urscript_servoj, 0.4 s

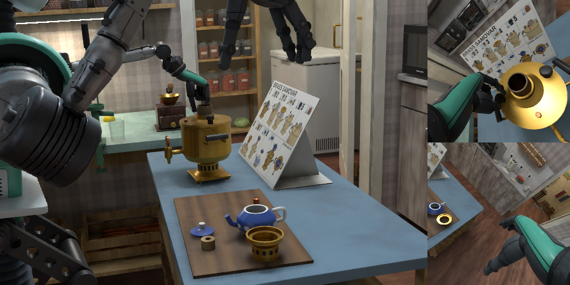R joints 0 82 57 106 89 -104 10, 366 -470 467, 1 0 -100, 100 1 1, 96, tips 15 -12 123, 21 106 124, 4 106 125, -13 107 122, -28 104 102. L joints 77 63 -64 76 76 -60 5, 620 408 219, 0 1 -100, -99 12 0, 0, tips 2 -37 125, 28 -60 125, 7 -44 70, -10 -42 62, -21 -41 56. Torso joints 264. Base. Camera -4 -1128 546, 39 88 -26, 91 -41 -5
servoj([-0.0055, 1.4351, 0.9906, 1.8580, 1.5459, -1.8126, 0.1742]) # right
rq_move(0) # right
set_thumb([0.015, -0.012, 0.123]) # right
set_index([0.021, 0.106, 0.124]) # right
set_middle([0.004, 0.106, 0.125]) # right
set_ring([-0.013, 0.107, 0.122]) # right
set_little([-0.028, 0.104, 0.102]) # right
servoj([1.3369, 1.0948, -1.1149, 1.3340, 1.3282, -1.0434, 0.0884]) # left
rq_move(254) # left
set_thumb([0.002, -0.037, 0.125]) # left
set_index([0.028, -0.060, 0.125]) # left
set_middle([0.007, -0.044, 0.070]) # left
set_ring([-0.010, -0.042, 0.062]) # left
set_little([-0.021, -0.041, 0.056]) # left
set_torso([0.264])
set_base([0.000, 0.000, 0.0000])

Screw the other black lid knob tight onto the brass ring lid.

servoj([1.3365, 1.0947, -1.1149, 1.3336, 1.3285, -1.0424, 0.0876]) # left
rq_move(218) # left
set_thumb([0.010, -0.027, 0.125]) # left
set_index([0.019, -0.070, 0.125]) # left
set_ring([-0.010, -0.042, 0.061]) # left
set_little([-0.022, -0.041, 0.056]) # left
set_base([0.000, 0.000, 0.0004])
